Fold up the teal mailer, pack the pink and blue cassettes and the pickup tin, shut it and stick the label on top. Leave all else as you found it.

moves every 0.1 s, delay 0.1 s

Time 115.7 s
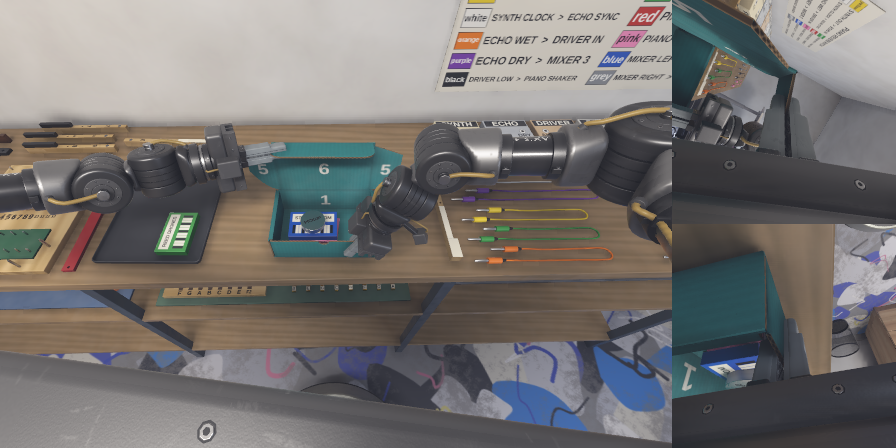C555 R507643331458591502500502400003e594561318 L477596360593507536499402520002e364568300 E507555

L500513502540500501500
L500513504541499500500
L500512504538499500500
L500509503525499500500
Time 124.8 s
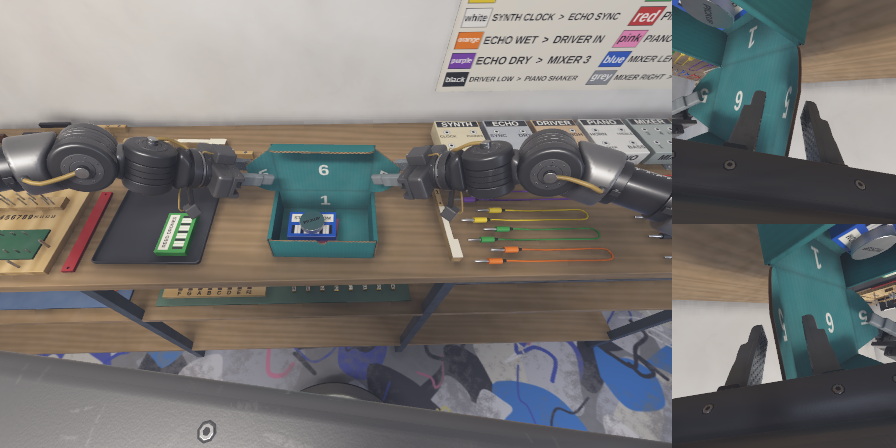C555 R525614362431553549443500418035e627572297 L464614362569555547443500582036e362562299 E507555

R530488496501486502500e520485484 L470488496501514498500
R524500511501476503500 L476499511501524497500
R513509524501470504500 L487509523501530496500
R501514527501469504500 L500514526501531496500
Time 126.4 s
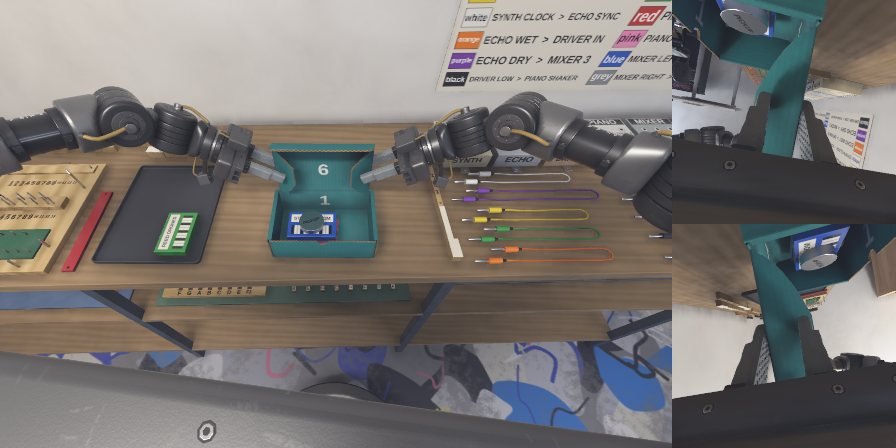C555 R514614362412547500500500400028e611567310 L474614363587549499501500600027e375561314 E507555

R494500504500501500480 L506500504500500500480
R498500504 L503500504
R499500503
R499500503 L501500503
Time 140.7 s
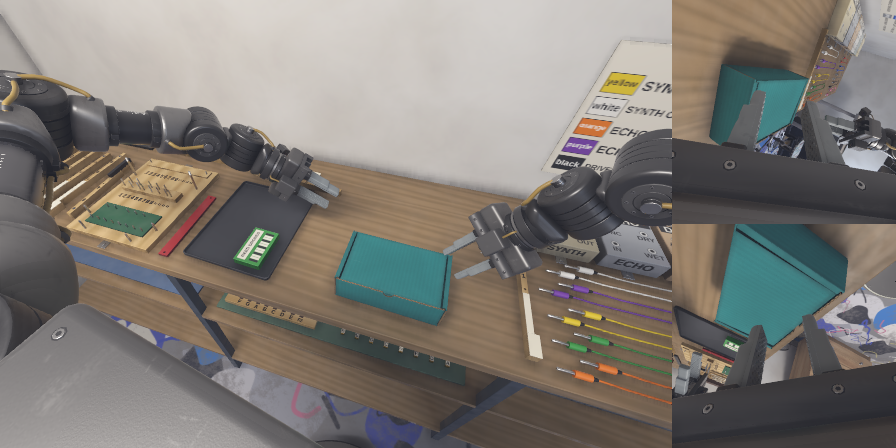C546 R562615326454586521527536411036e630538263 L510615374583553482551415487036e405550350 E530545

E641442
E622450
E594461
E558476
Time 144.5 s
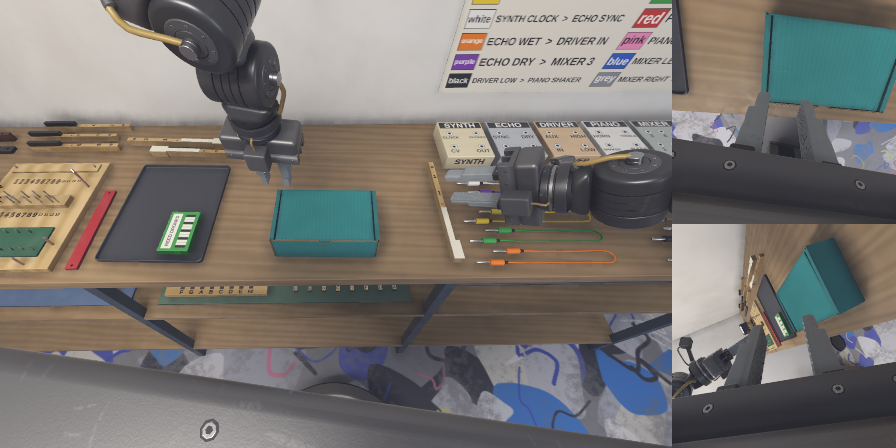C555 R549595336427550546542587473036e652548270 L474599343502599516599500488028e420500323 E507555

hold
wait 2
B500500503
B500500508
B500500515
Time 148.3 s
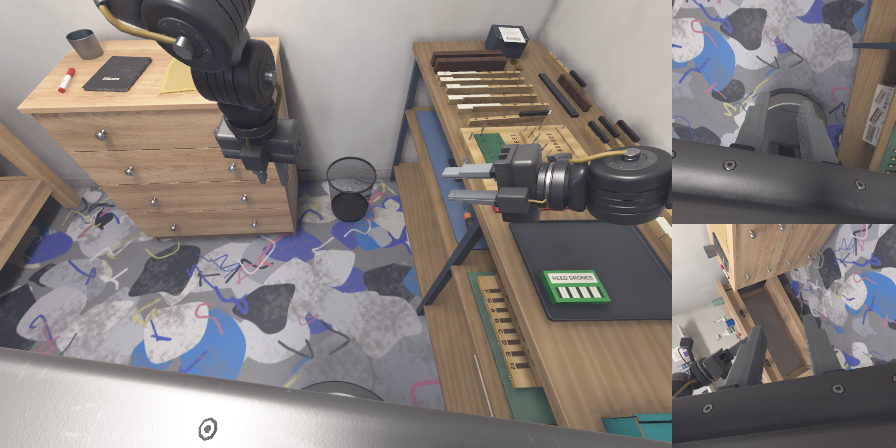C555 R548594336427550546542587474036e652548268 L473599343502599516599500488028e422500324 E507555

B500500538
B500500532
R501500499 L501499500 B500500526
B500500520
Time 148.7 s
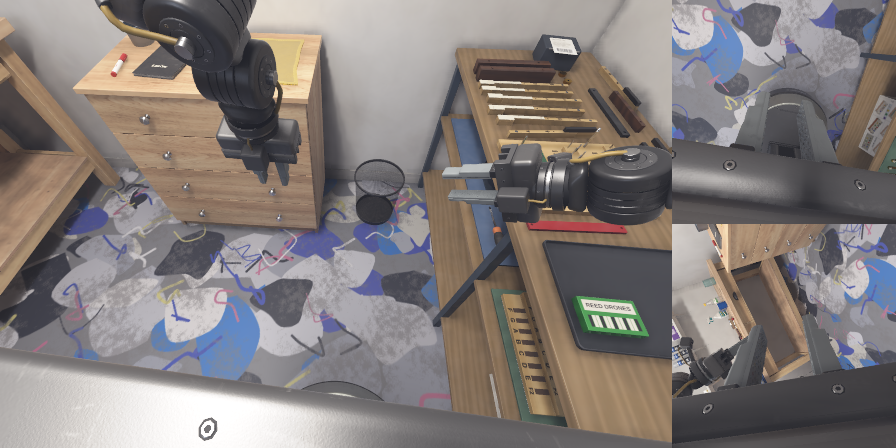C555 R548594336427550546542587473036e652548269 L474599343502599516599500488028e421500323 E507555

B500500513
R501500500 L501500500 B500500507
B502500502
B507500500
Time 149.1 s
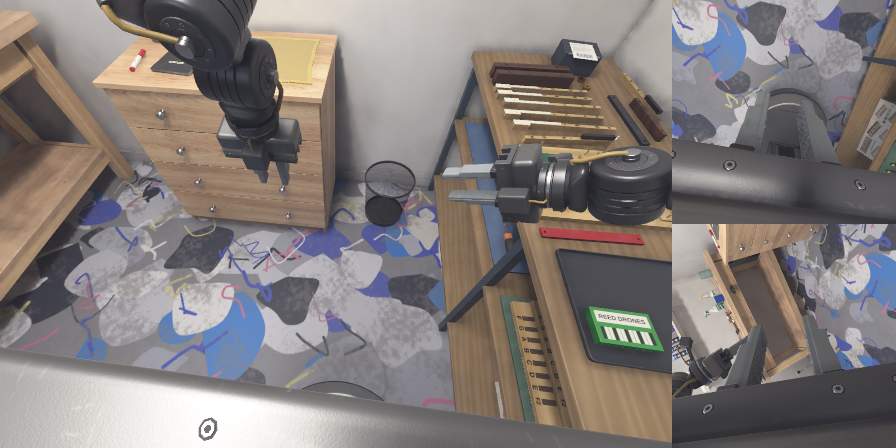C555 R548594336427550546542587474036e652548270 L474599343502599516599500488028e420500323 E507555

B514500499
B522500500
B529500500
L500501502 B535500500
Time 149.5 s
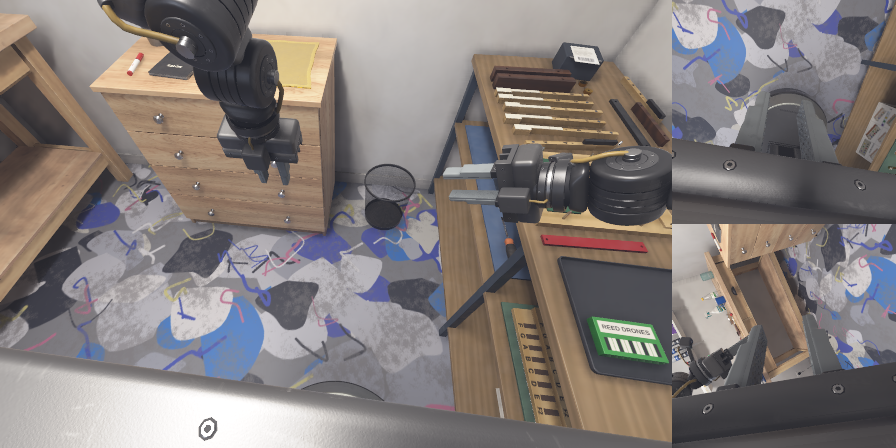C555 R548594336427550546542587474036e651548271 L474599343502599516599500488028e420500324 E507555

B541500499
B547500500
B553500500
B558500500
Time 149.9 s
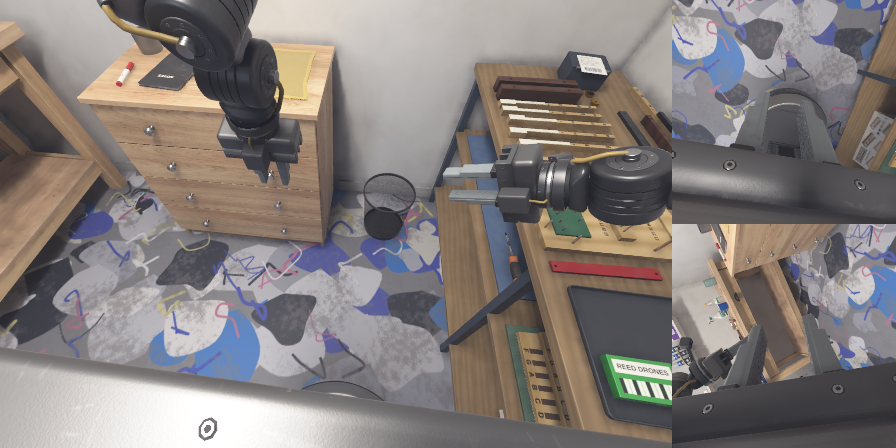C555 R548594336427550546542587474036e651548268 L474599343502599516599500488028e420500321 E507555

B562500500
B565500500
R500500499 B570500500
B571500500
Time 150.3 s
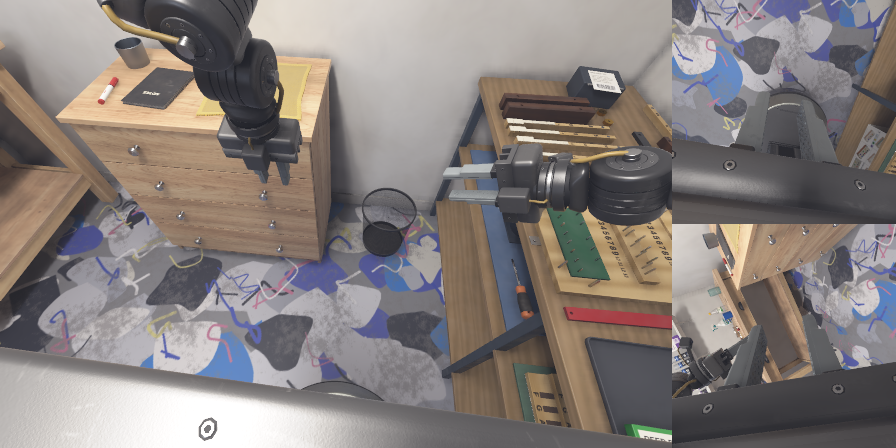C555 R548594336427550546542587474036e651548267 L474599343502599516599500488028e420500319 E507555

B573500500
B572500500
B574500500
B574500500
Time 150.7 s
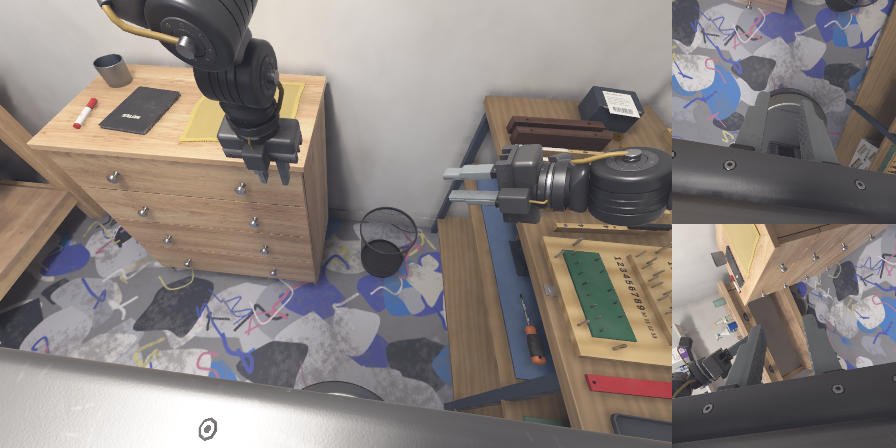C555 R548595336427550546542587473036e651548266 L474599343502599516599500488028e420499319 E507555

B572500500
B569500500
B567500500
B564500500
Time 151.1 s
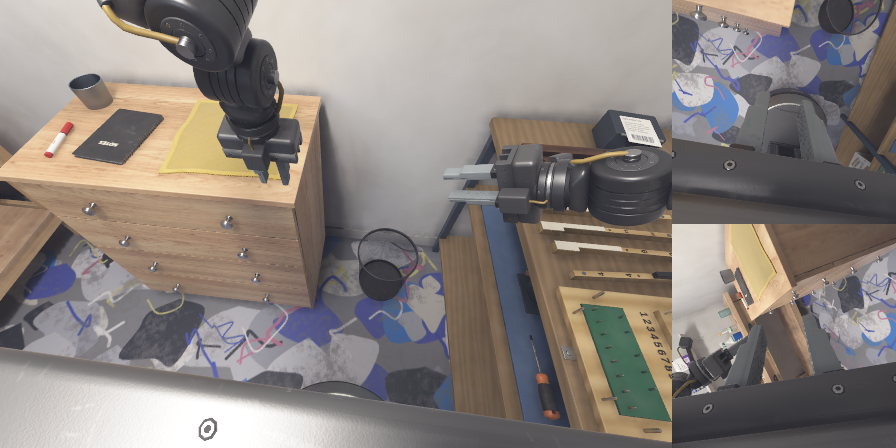C555 R548595336427550546542587473036e651548270 L474599343502599516599500488028e420499322 E507555

B560500500
B556500500
B551500500
B543500500
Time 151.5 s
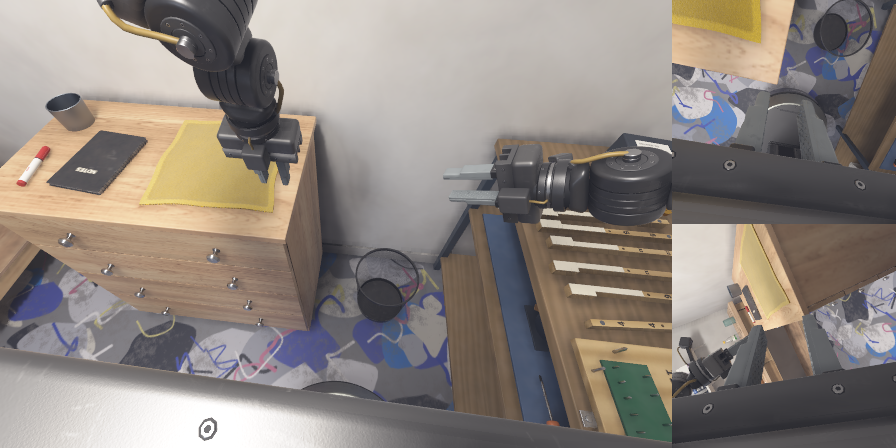C555 R548595336427550546542587473036e651548267 L474599343502599516599500488028e420499319 E507555

B538500500
B532500500
B525500500
B517500500
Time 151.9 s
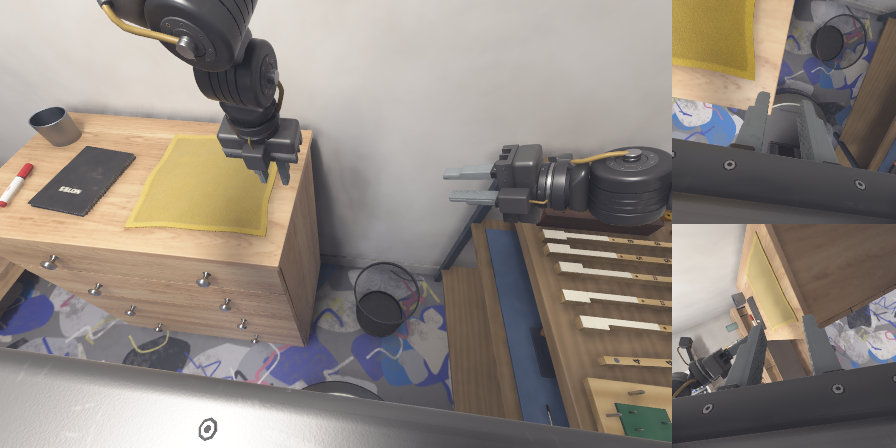C555 R548595336427550546542587473036e651548269 L474599343502599516599500488028e420499321 E507555

B510500500
hold
hold
hold
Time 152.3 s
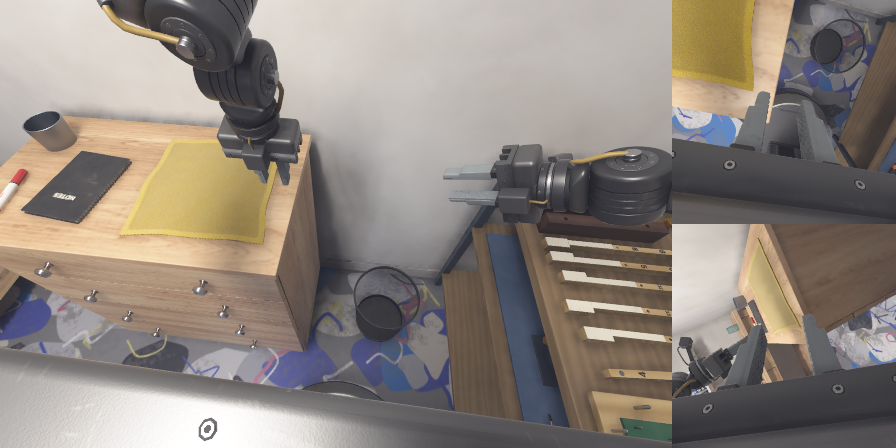C555 R548595336427550546542587473036e651548270 L474599343502599516599500488028e420499322 E507555

hold
hold
R525503503499507500500
R550505504498513499500
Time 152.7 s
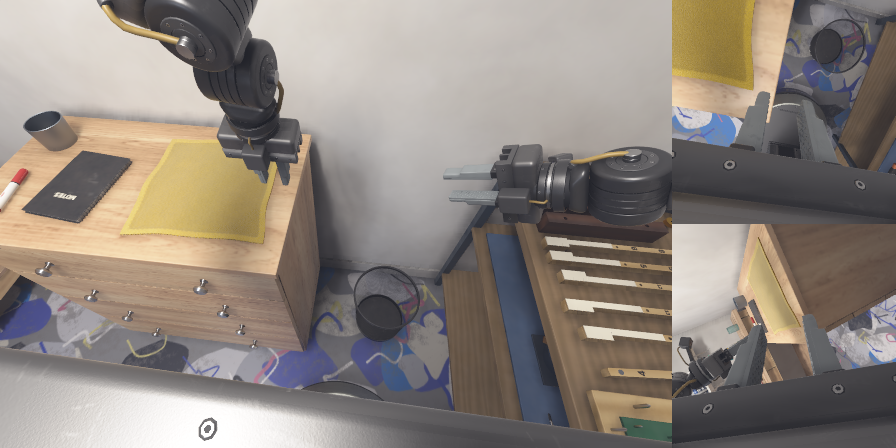C555 R549595336427550546542587473036e651548270 L474599343502599516599500488028e420499322 E507555

R567507504497517499500
R568507504497517499500
R567508505497518499500
R566508506497518499500
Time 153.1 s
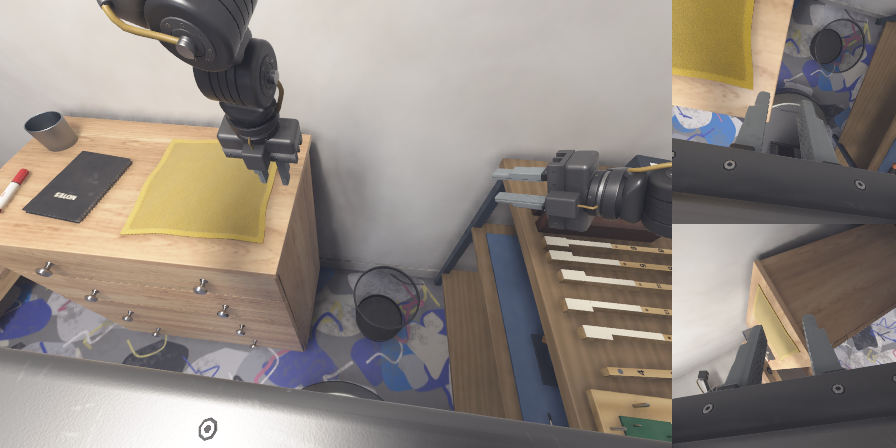C555 R574597338439553559536585461036e657549254 L474599343502599516599500488028e420500323 E507555

R566507506497518499500
R567507505497517498500
R568508504497517498500
R568508504497518499500
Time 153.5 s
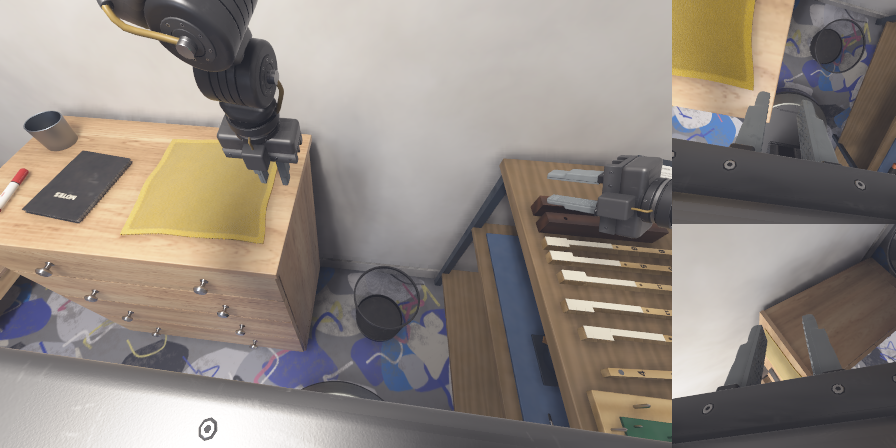C555 R597600340453556569528583452036e661550239 L474599343502599516599500488028e420500323 E507555

R568508504497518499500
R566507504497518499500
R566507504497517498500
R567507504498518498500
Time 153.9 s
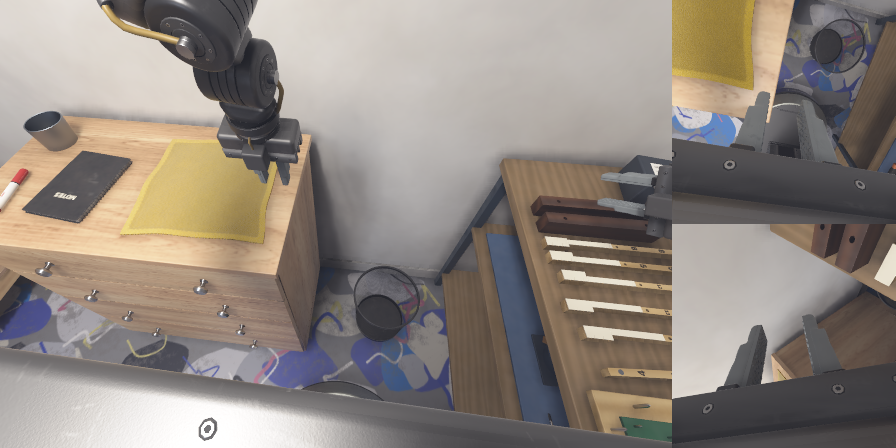C555 R623603341471559575516581443036e661550230 L474599343502599516599500488028e420500323 E507555

R569507504498518498500
R567508503497518499500
R567507503497518499500
R567507503497518499500
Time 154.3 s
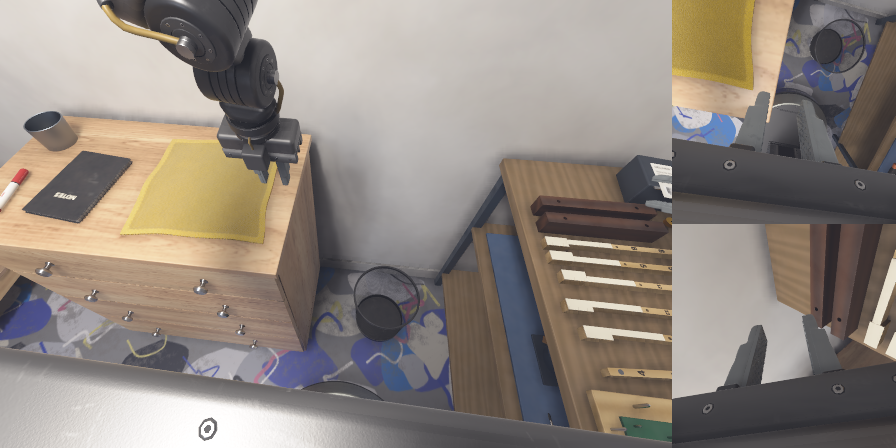C555 R653606343493563578502578437036e661550228 L474599343502599516599500488028e420499323 E507555

R567507502497518498500
R567507502497518498500e500497514 Le500500500
R567507502497518498500
R563506502498516499500
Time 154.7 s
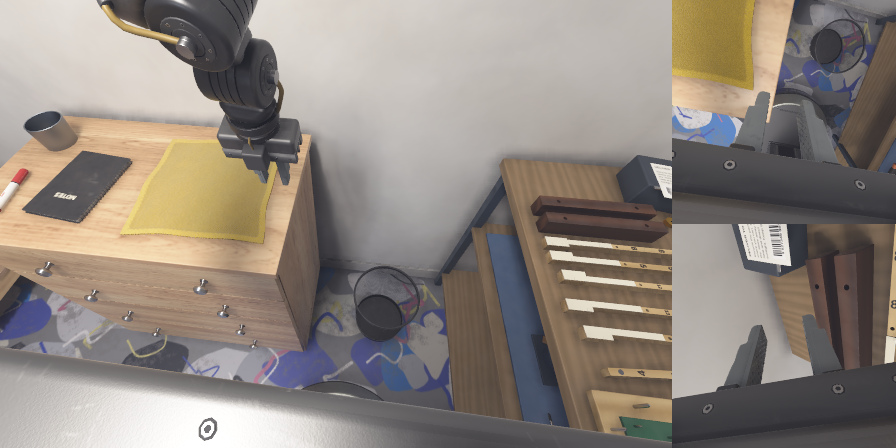C555 R679609344512566574488575435036e661550231 L474599343502599516599500488028e420499323 E507555

R541505501498511499500
R518502501
hold
hold
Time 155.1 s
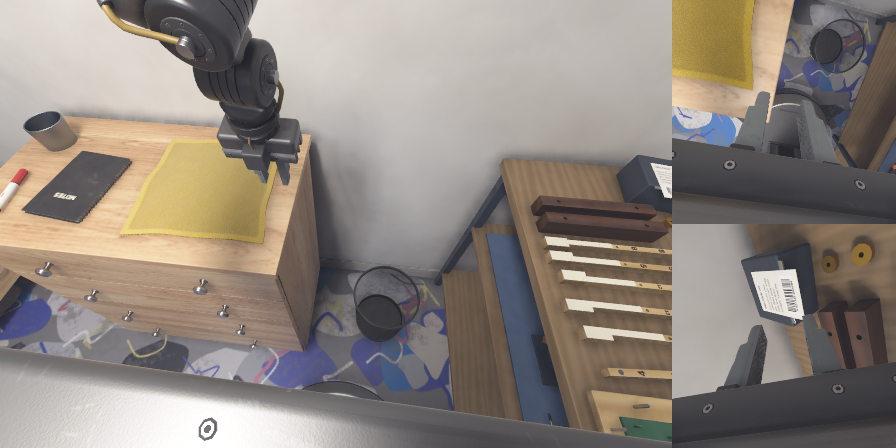C555 R693611344521567571480574436036e661550236 L474599343502599516599500488028e420499322 E507555

hold
hold
hold
R499500500
hold
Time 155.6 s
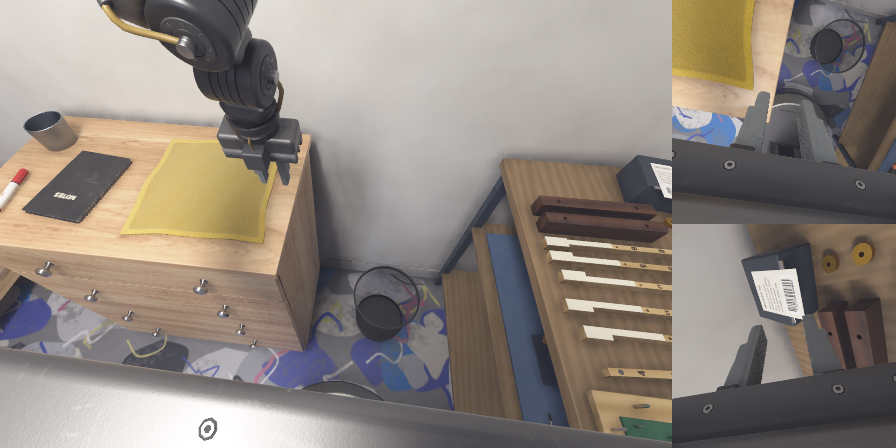C555 R693611345522567571480574436036e661550237 L474599343502599516599500488028e420499323 E507555

hold
hold
R501512506506500498500
R502524511513500496500
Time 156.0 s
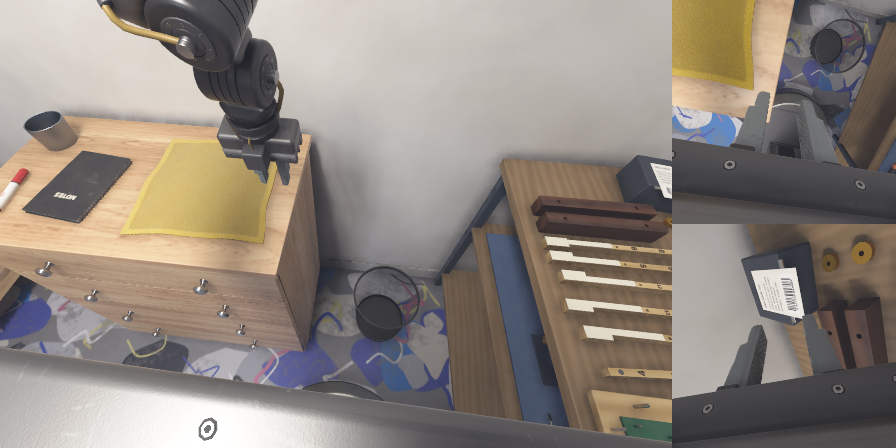C555 R693611345522567571481575436036e661550237 L474599343502599516599500488028e420499323 E507555

R502533514516499495500
R503532514517499495500
R503529515516499495500
R503525515514500496500
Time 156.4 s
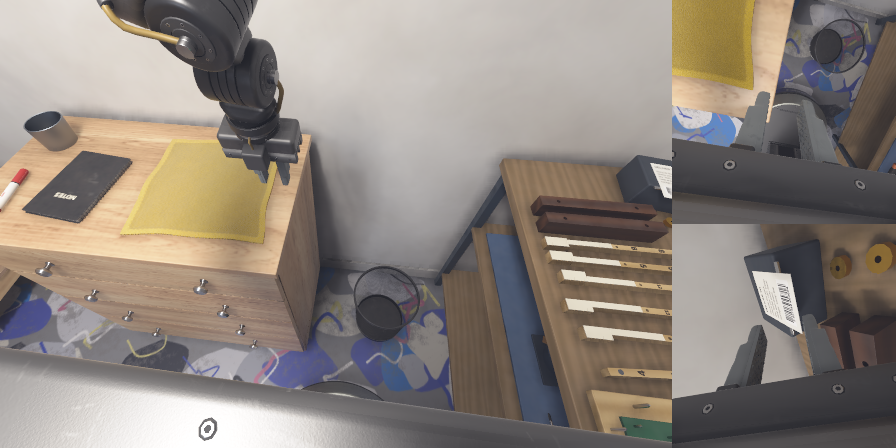C555 R694621350524552582485586450036e660556239 L474599343502599516599500488028e420499323 E507555

R503516518510500497500
R504510520506500498500e493516528
R506502521
R505499520
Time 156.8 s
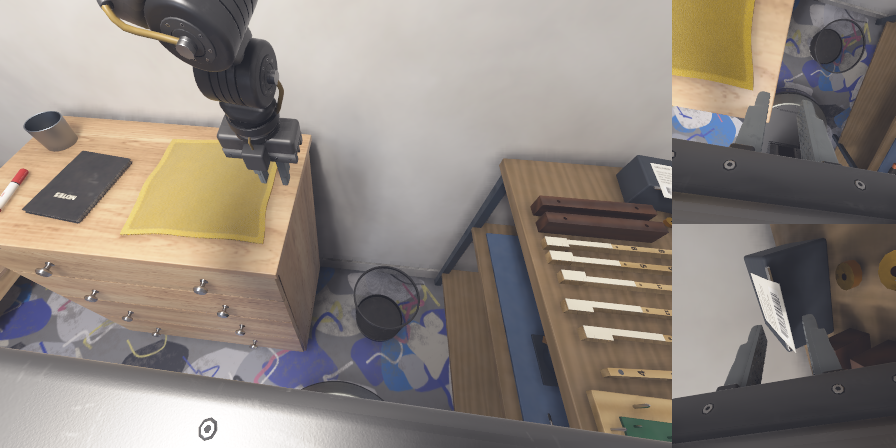C555 R696629357526538589489592463036e658564248 L474599343502599516599500488028e420500323 E507555

R503498513
hold
hold
R500500499501500500464
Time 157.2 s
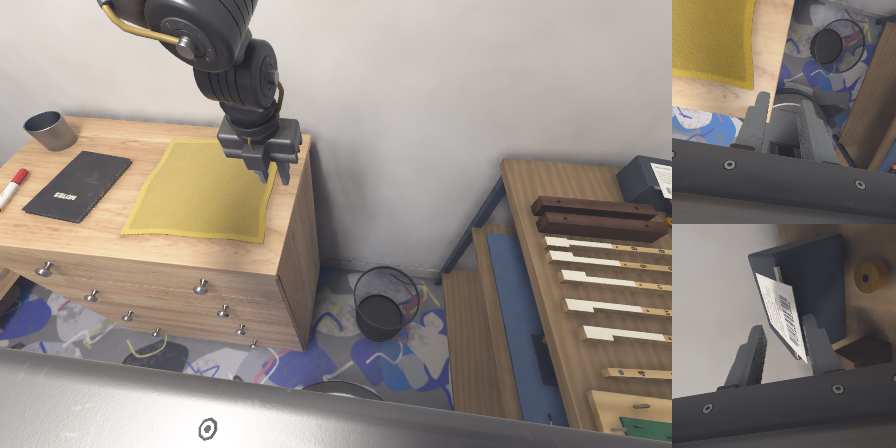C555 R697628362526538589489593464036e656565254 L474599343502599516599500488028e420500323 E507555

hold
R500500500500500500500
hold
hold
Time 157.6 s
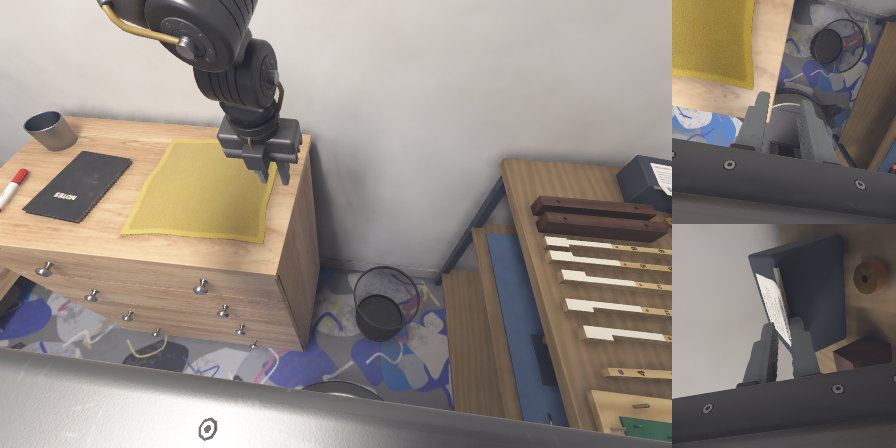C555 R697629362526537589489593464014e656566254 L474599343502599516599500488028e420500323 E507555

R500500499
hold
hold
hold
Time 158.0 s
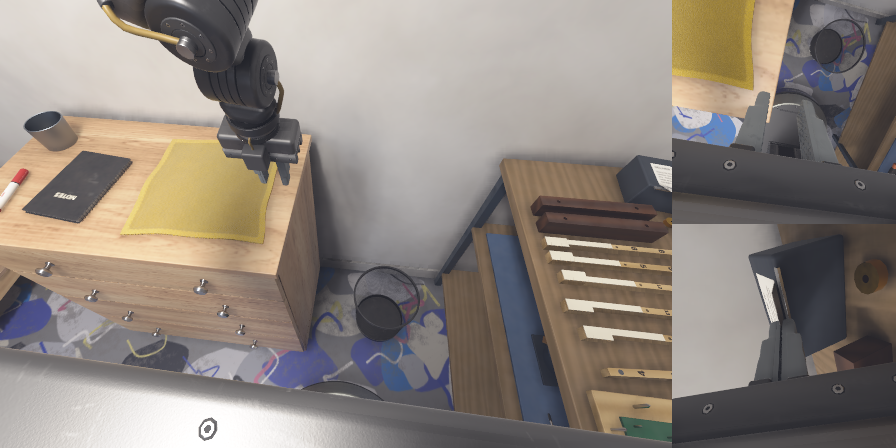C555 R697628362526537589489593464000e656565254 L474599343502599516599500488028e420500323 E507555

hold
hold
hold
hold
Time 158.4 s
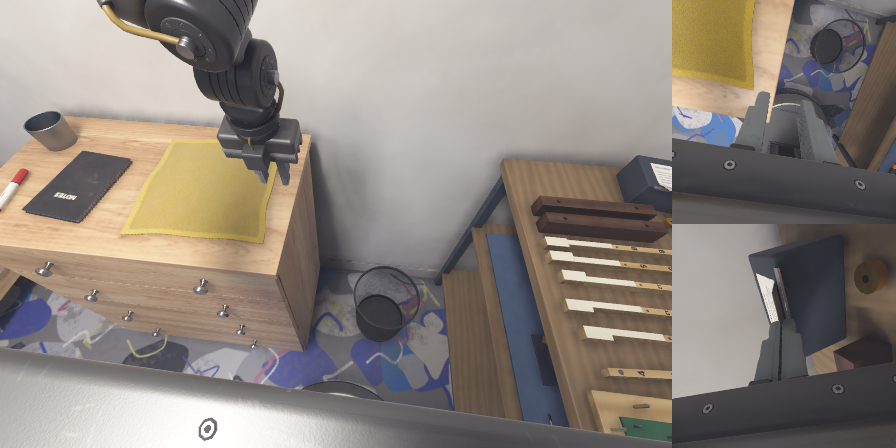C555 R697628362526537589489593464000e656565254 L474599343502599516599500488028e420500323 E507555

hold
hold
R499491496
R498481493
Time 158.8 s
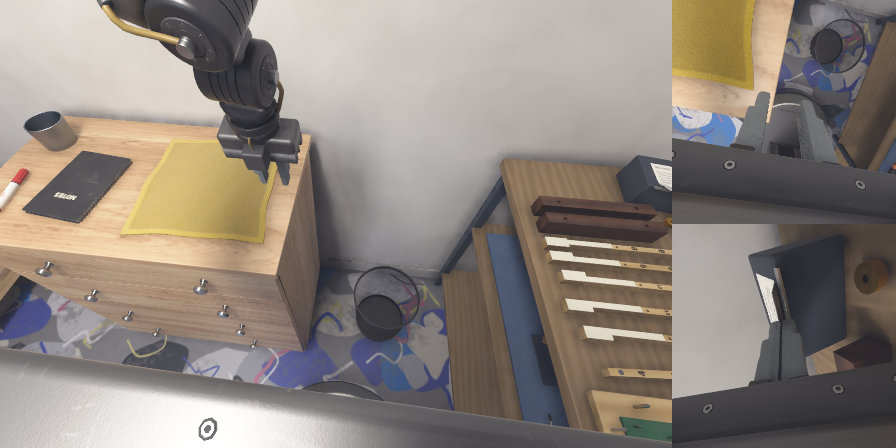C555 R697628362526537589489593464000e656565254 L474599343502599516599500488028e420500323 E507555

R496472486499500500500
R494466483498500500500
R493465480498500501500
R493465479498500501500
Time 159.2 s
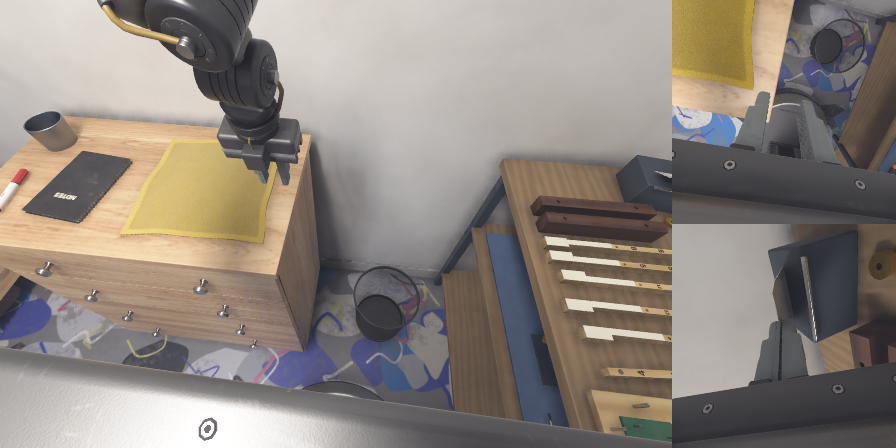C555 R695618357526539588489592463000e659559246 L474599343502599516599500488028e420500323 E507555

R492463472497499501500
R488461466497499501500
R478465467497496501500
R466473475498493501500
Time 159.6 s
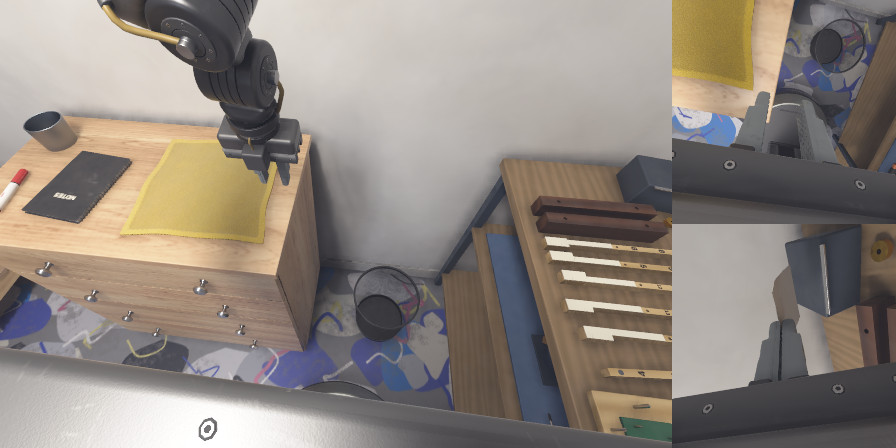C555 R691603345525542587488591459000e661552229 L474599343502599516599500488028e420500323 E507555

R452484488498488500500
R441493497498485500500
R435498502499483500500
R434499502499483500500
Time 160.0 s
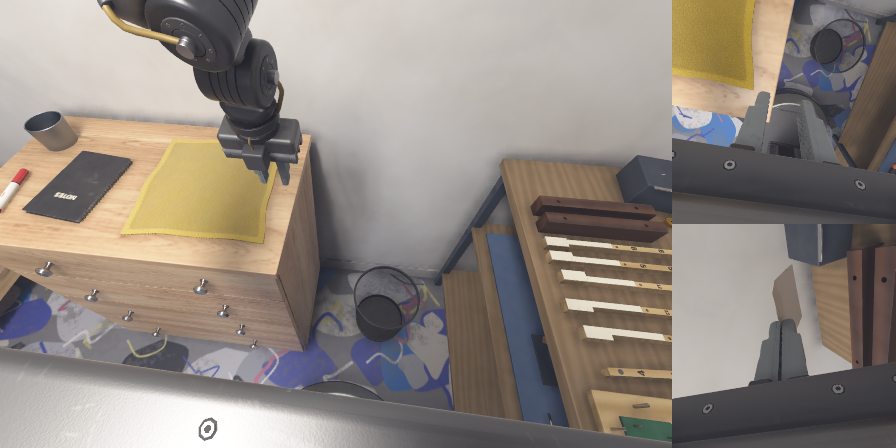C555 R672598340511545589495589456000e661551218 L474599343502599516599500488028e420500323 E507555

R434499500499483500500
R434498499499483500500
R435499500499483500500
R434498501499483500500
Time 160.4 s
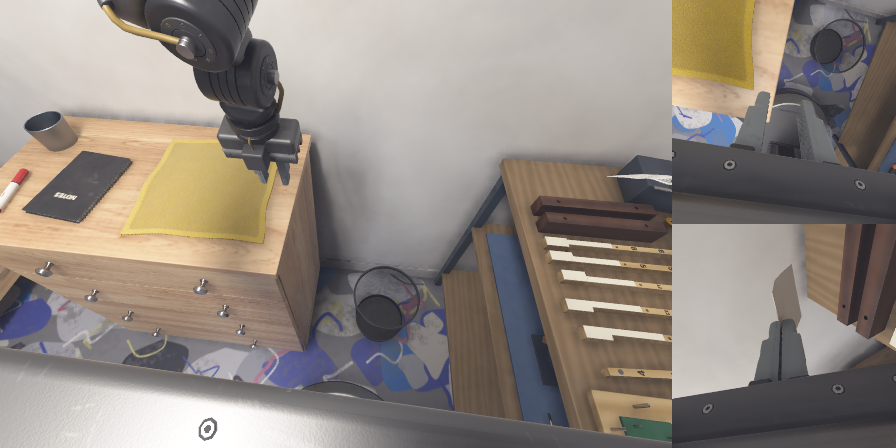C555 R647597340492546589505589455000e661550218 L474599343502599516599500488028e420500323 E507555

R434499500499482500500
R434499499499482500500
R435498499499483500500
R435498498499483500500
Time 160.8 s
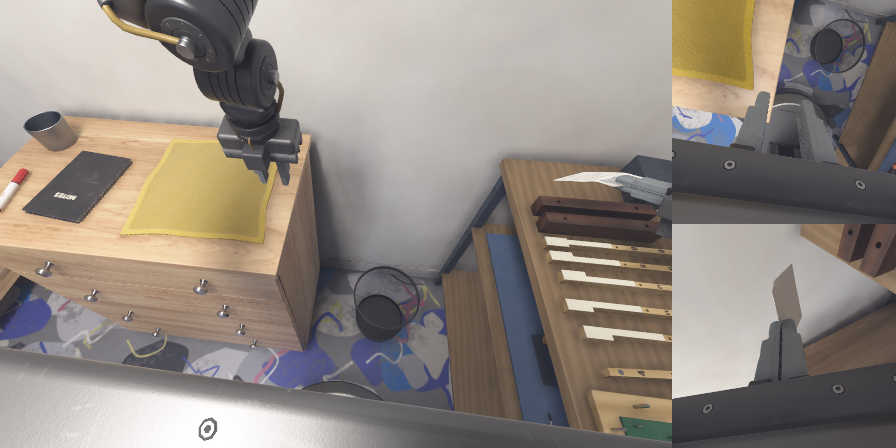C555 R622597340472547584516588456000e661551223 L474599343502599516599500488028e420500323 E507555

R435498498499483500500e500499528 Le499500500
R436498498499483500500e499497532
R436497498499483500500e498496536
R436499498499483500500e496498540
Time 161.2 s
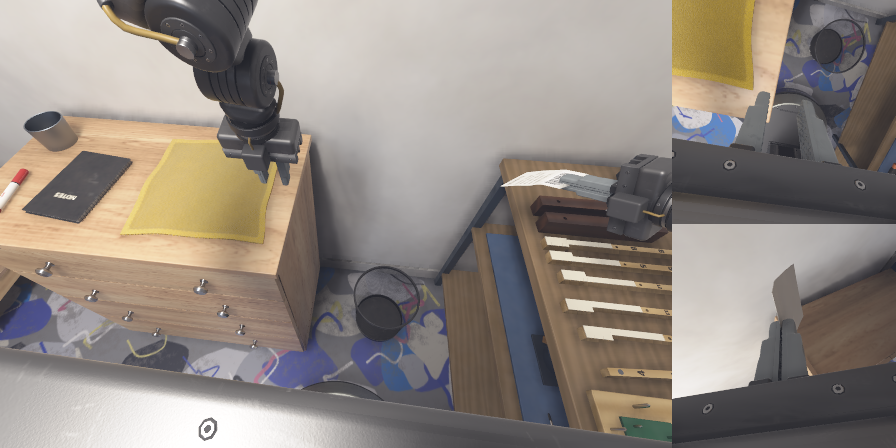C555 R596596339454548575526588460000e661550233 L474599343502599516599500488028e420500323 E507555

R435499498499483500500e495498543
R436499497499484500500e491497546
R437498497499484500500
R437498497499483500500
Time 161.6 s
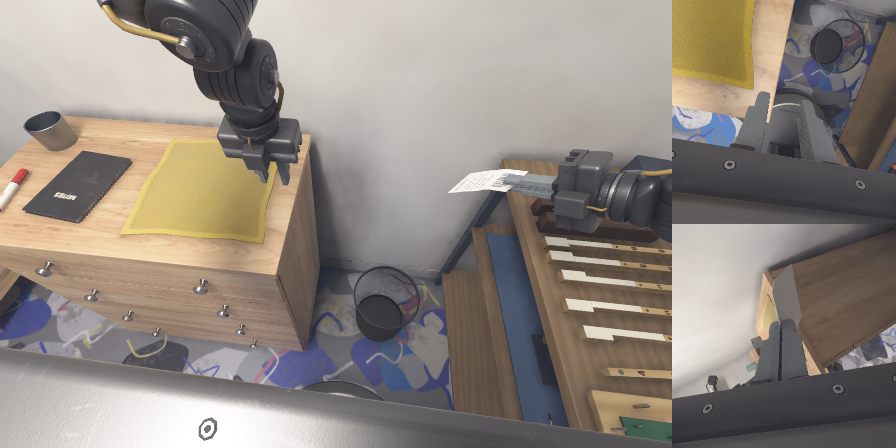C555 R571596338439549562535587465000e659550250 L474599343502599516599500488028e420500323 E507555

R437498497499483500500
R440498497499484500500e478497551
R461499498500490500500e483496534
R484499499e493498514
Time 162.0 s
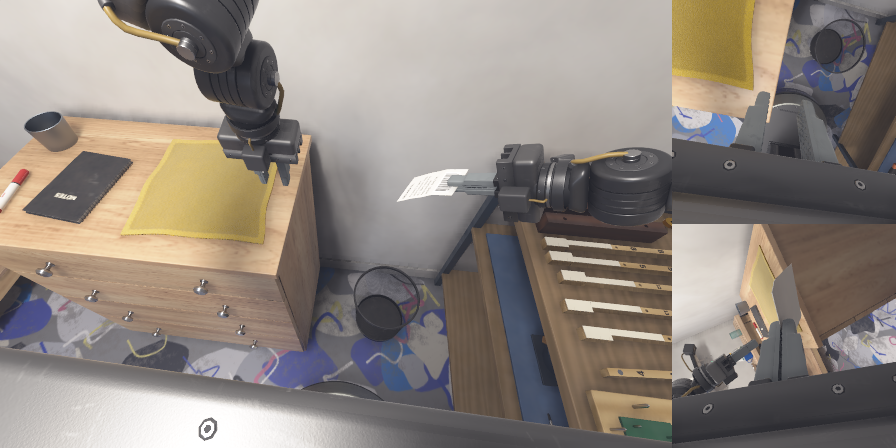C555 R547595337427550547542587473000e652549270 L474600343502599516599500488028e420500323 E507555

hold
hold
hold
hold
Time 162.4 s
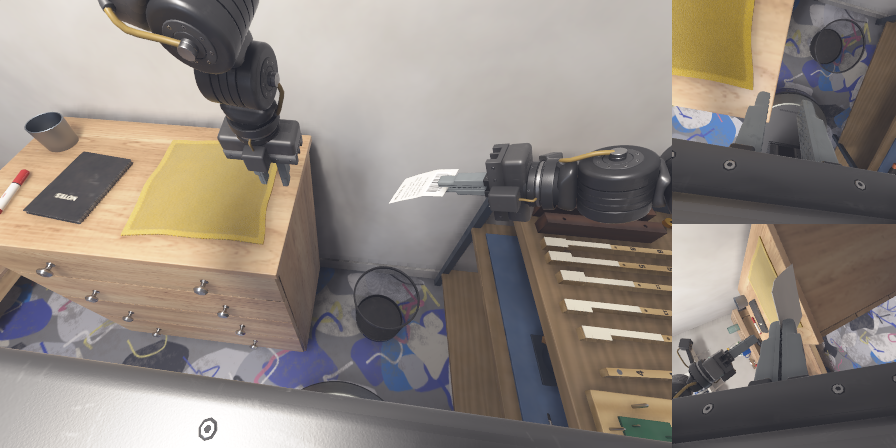C555 R546595337426550546542587474000e650549274 L474600343502599516599500488028e420500323 E507555

hold
B496500500
B490500500
B483500500
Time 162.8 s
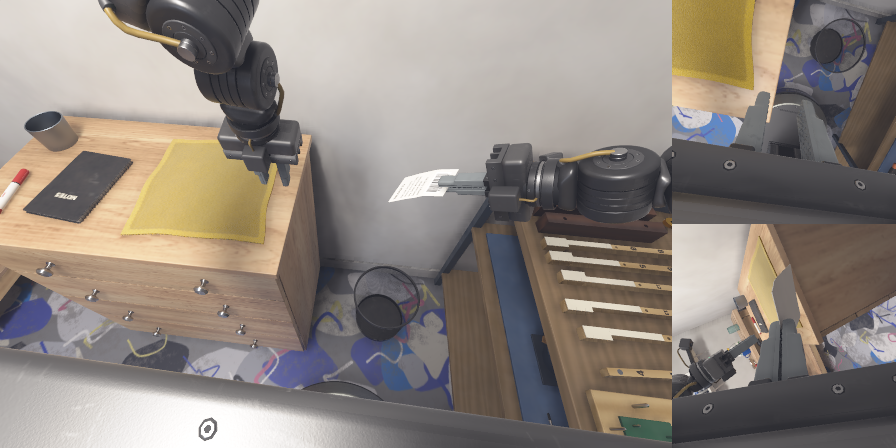C555 R546595337426550546542587473000e650549273 L474600343502599516599500488028e420500322 E507555

B476500500
B468500500
B462500500
B457500501
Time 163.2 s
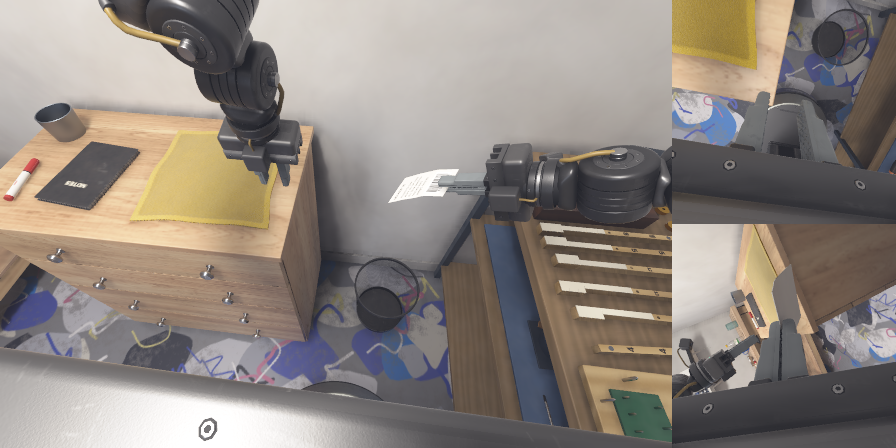C555 R546595337426550546542587473000e650549275 L474600343502599516599500488028e420500324 E507555

B451500501
B445500501
B440500500
B436500500
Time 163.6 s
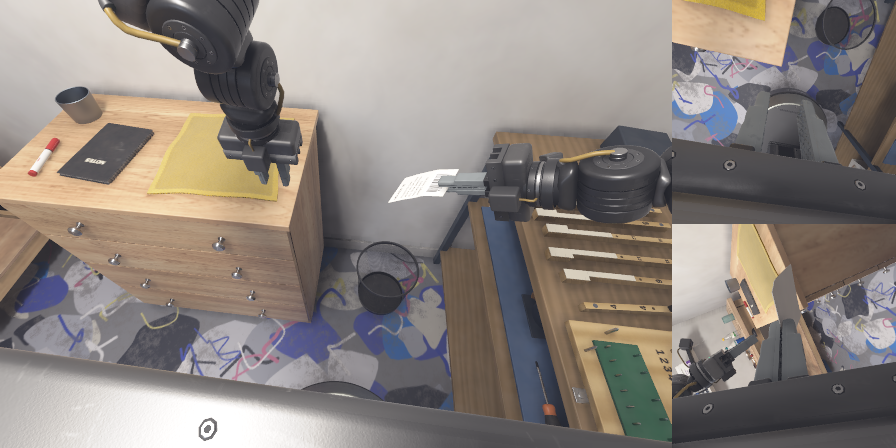C555 R546595337426550546542587473000e650549276 L474600343502599516599500488028e420500325 E507555

B434500500
B430500501
B429500501
B428500501
